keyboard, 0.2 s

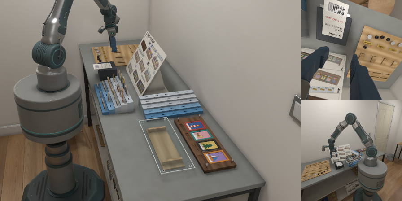R -224 797 1983, 6 99 15, -24 -13 96, 61. Base. Camera 974, 2 52 85, 100 -3 0

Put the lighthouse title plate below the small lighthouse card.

> a24 f20 w46 j2
